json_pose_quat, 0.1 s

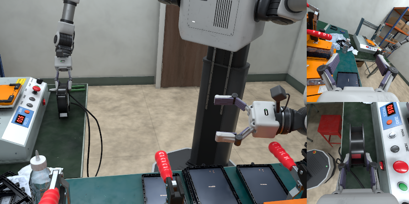R 509 -470 111, 48 48 -73, 71 -71 0, 37. L 664 279 328, 47 -88 -7, -81 -47 35, 96. Camera 1238 492 681, -73 -49 -48, -58 81 5
{"right": {"position": [0.509, -0.470, 0.111], "rotation": [0.141, -0.858, -0.357, -0.340], "gripper": 0.037}, "left": {"position": [0.664, 0.279, 0.328], "rotation": [0.448, 0.686, -0.256, 0.513], "gripper": 0.096}}

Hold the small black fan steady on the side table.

{"right": {"position": [0.511, -0.458, 0.139], "rotation": [0.137, -0.844, -0.383, -0.350], "gripper": 0.000}, "left": {"position": [0.662, 0.280, 0.329]}}
